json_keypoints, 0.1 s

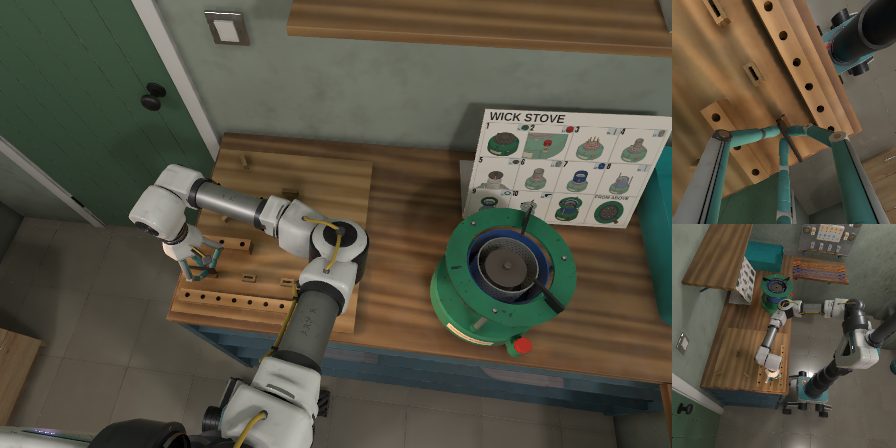R 431 85 910, 0 0 -100, -51 86 0, 11, tips 0 -14 199, 10 5 200, -10 5 200. Base. Camera 109 -331 1893, 44 10 -89, 14 -99 -4
{"arm": {"points": [431.3, 85.7, 1029.6, 439.4, 71.9, 909.7, 423.4, 98.8, 909.6], "thumb": [0.0, -13.8, 199.2], "index": [9.8, 5.3, 200.0], "middle": [-9.7, 5.4, 199.7]}, "base": [0.0, 0.0, 0.000]}

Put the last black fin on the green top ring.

{"arm": {"points": [431.7, 85.9, 1023.8, 437.0, 76.9, 903.9, 426.8, 94.1, 903.8], "thumb": [0.0, -9.8, 200.2], "index": [3.8, 2.3, 200.0], "middle": [-4.7, 2.4, 199.7]}, "base": [0.0, -0.1, 0.000]}
